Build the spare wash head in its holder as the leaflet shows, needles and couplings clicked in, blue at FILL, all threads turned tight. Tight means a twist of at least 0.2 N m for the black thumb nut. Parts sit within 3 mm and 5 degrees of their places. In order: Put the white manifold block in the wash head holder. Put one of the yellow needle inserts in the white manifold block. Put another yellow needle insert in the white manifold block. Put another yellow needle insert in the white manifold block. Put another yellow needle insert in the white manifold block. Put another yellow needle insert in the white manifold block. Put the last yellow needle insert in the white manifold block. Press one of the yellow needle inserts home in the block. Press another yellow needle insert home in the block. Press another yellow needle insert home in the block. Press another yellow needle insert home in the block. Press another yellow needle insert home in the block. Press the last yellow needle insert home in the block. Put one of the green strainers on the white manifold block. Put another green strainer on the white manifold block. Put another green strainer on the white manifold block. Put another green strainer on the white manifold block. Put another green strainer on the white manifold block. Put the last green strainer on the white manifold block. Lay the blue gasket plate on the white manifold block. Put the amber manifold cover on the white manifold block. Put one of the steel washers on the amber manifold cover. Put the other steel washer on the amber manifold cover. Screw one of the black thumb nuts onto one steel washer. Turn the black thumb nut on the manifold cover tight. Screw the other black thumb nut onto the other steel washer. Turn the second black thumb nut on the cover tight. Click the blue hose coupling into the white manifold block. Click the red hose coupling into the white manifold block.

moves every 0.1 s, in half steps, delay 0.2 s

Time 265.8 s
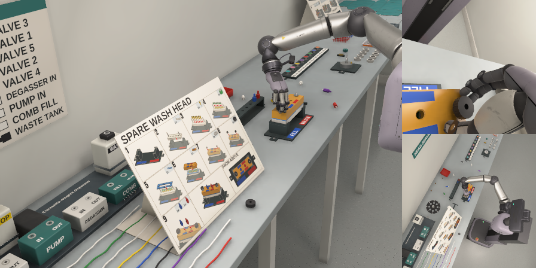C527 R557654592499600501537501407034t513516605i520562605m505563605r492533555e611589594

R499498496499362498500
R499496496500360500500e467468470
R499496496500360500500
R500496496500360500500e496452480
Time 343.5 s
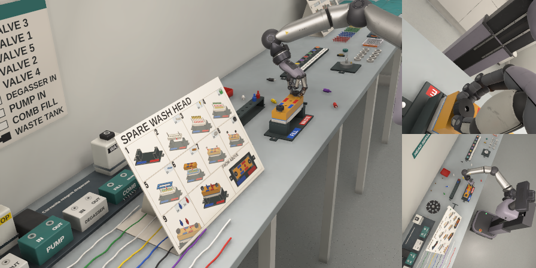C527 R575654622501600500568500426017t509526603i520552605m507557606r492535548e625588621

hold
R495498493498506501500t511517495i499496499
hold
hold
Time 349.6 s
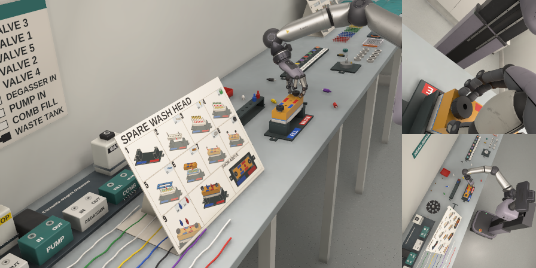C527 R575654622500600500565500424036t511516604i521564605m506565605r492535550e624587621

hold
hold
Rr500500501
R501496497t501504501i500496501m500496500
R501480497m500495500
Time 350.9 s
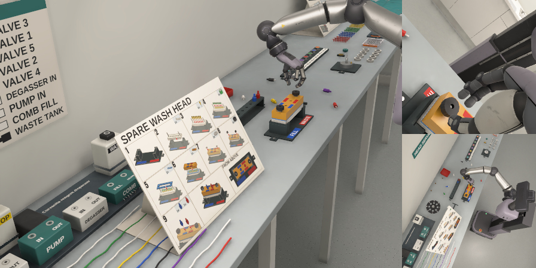C527 R572646623500600500587500451019t513525604i520557605m505556605r492534554e620585617

R468492512502414499500e464476456
R468494512500414500500e471470458
R469494514500412500500
R469496514500412500500
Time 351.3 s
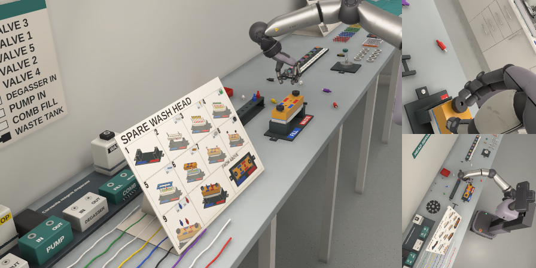C527 R566644626500600500600500503026t513520604i520559605m505559605r492534555e612582610

R469498514500412500500
R469500514500414500500
R469500514500414500500
R469502514500414500500
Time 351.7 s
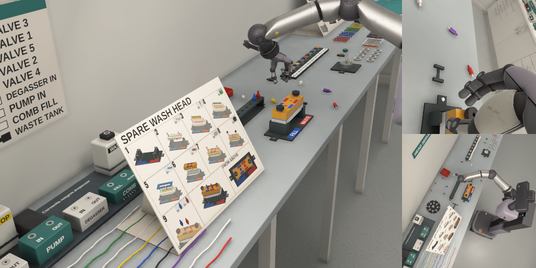C527 R561644629500600500587500550026t513520604i520559605m505559605r492534555e612578607

R469502514500414500500
R469502514501412502500
R468504512503412501500
R471504514503414501500
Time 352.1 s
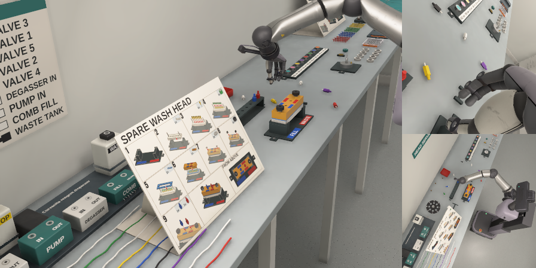C527 R556645632500600499553500585026t513520604i520559605m505559605r492534555e615575608

R470506512500414500500
R471506514500414500500
R471508514500414500500
R471510514500414500500
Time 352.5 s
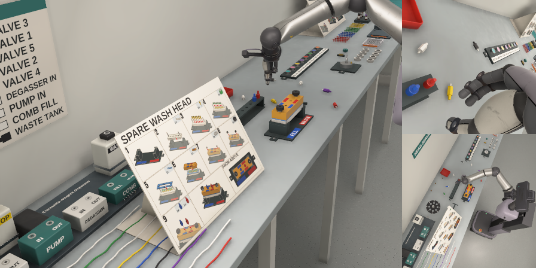C527 R552646634500600500513500599026t513520604i520559605m505559605r492534555e619574611

R470512512500414500500
R470514512501412502500
R472518511501412502500
R475522512501416502500
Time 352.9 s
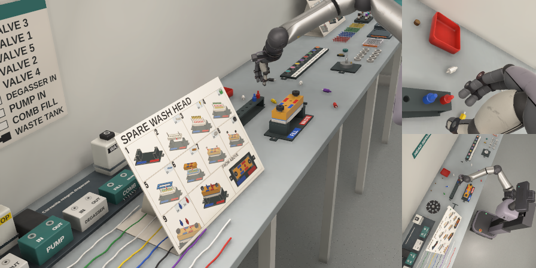C527 R547648637501600500465500594026t513520604i520559605m505559605r492534555e625574615

R478524511501420502500
R484522508501434502500
R491520504501448502500
R496512501503468501500
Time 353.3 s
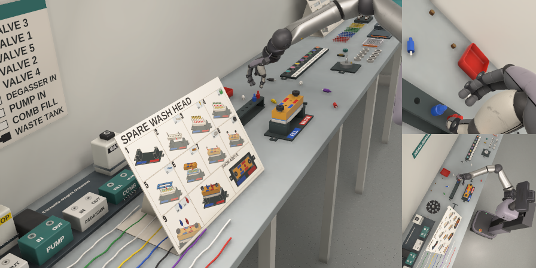C527 R542652639500600500423500564026t513520604i520559605m505559605r492534555e631580622

hold
R499500498500494500500
hold
hold
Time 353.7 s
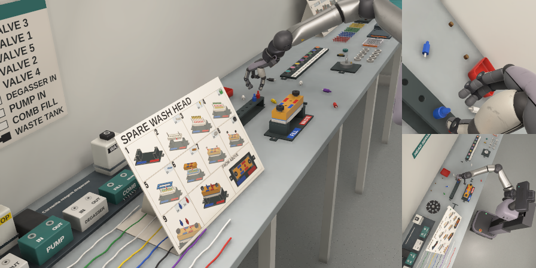C527 R542654639500600500415500553026t513520604i520559605m505559605r492534555e632582623

hold
hold
R499518496
R498538494
R496552495
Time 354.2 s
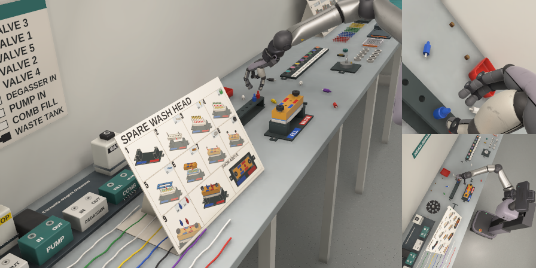C527 R542654639500600500415500553026t513520604i520559605m505559605r492534555e632583623

R497550497
R499536498
R501518497
hold
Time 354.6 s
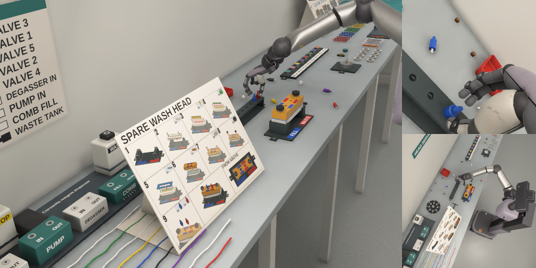C527 R541662639500600500415500553026t513520604i520559605m505559605r492534555e629586623

Rt500505500i500497500m500496500
Ri500496500
Rt500505500m500496500
Rt500504500i500496500m500496500
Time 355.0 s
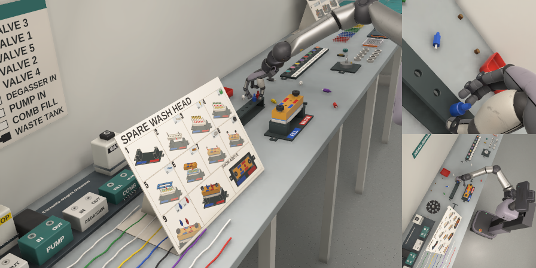C527 R541664639500600500415500553023t513522604i520557605m505557605r492534555e629586623

Rt500504500i500496500m500496500
Rt500504500m500496500
Rt500504500i500496500m500495500
Rt499500500i500496500m500498500
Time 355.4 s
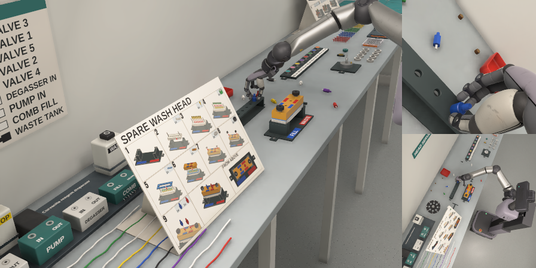C527 R541664639500600500415500553014t513527605i520553605m505552605r492534555e629586623

Ri500496500m500501500
Rt500508497i500499499m500497498r500500499
Rt502515495i499497498m500494497r500500497
Rt502515495i499497498
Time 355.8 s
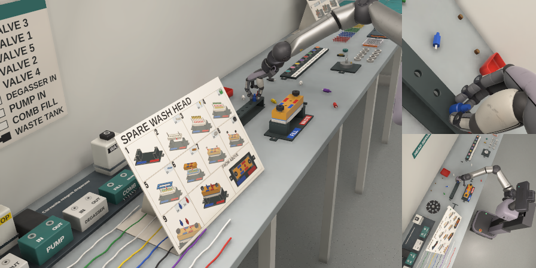C527 R541663639500600500415500553011t512527605i520550605m505551605r492534555e629586623

Rt502512496i499495498
Rm500493497r500500498
Rr500500498
Rr500500498
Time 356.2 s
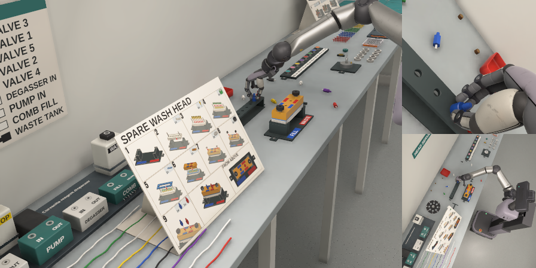C527 R541664639500600500415500553008t513530604i520551605m505551605r492534553e629586623

hold
Rr500500498
hold
R501488497
R501472497r500501498
R508450486
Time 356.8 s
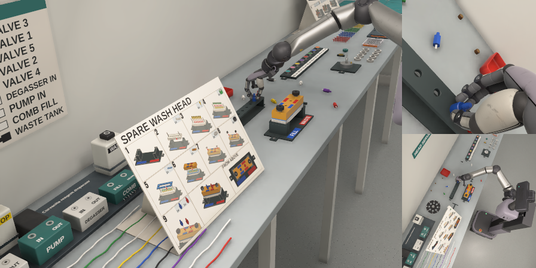C527 R541664639500600500415500553008t513530604i520550605m506551605r492534549e629586623

R518432465
R534426439503500501500
R549434412m499493497r499501499
R562450394501500502500
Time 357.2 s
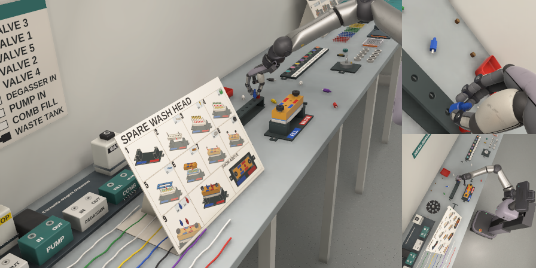C527 R542657638500600500415500553008t513530604i520550605m506551605r492535548e631583623

R568466383501500502500t501513496i499494498m499492497
R571480380501500502500t501515495i499493498
R569490381501500502500t501516494i499492498m499491496
R561500392501500502500e518486497
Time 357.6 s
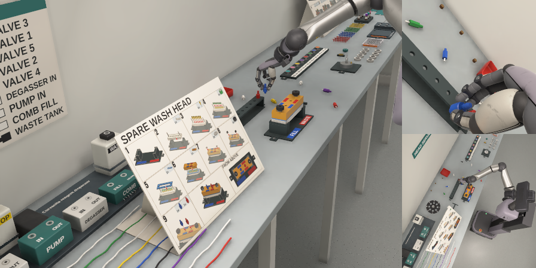C527 R551648622499600501415498553008t513530604i520550605m505550605r491536547e639574622

R550508414
R533510442t500510496i499496498m500494497
R517508467500498500500
hold
